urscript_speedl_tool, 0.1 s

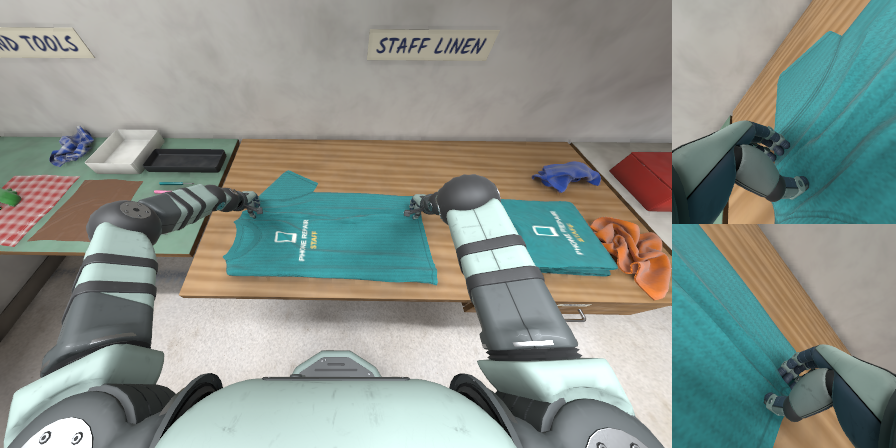R 289 678 520, 0 100 0, 3 0 100, 25, tips 13 23 103, 17 60 105, 3 61 105, -11 56 102. L -303 677 534, 0 100 2, -2 2 -100, 42, tips 13 -14 105, 18 -68 106, 4 -69 105, -11 -69 102. Base. Head 0 55. Camera 1491, 0 82 57, 100 0 0

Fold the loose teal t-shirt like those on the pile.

speedl(in_tool([0.000, 0.000, 0.000, 0.00, 0.00, 0.00]), a=5) # right
rq_move(171) # right
set_thumb([0.001, -0.010, 0.004]) # right
set_index([0.000, 0.000, 0.000]) # right
set_middle([0.000, 0.000, 0.000]) # right
set_ring([0.000, 0.000, 0.000]) # right
speedl(in_tool([0.000, 0.000, 0.000, 0.00, 0.00, 0.00]), a=5) # left
rq_move(85) # left
set_thumb([0.002, -0.014, 0.000]) # left
set_index([0.000, 0.000, 0.000]) # left
set_middle([0.000, 0.000, 0.000]) # left
set_ring([0.000, 0.000, 0.000]) # left
set_base([0.000, 0.000, 0.00])
set_head([0.00, 0.00])
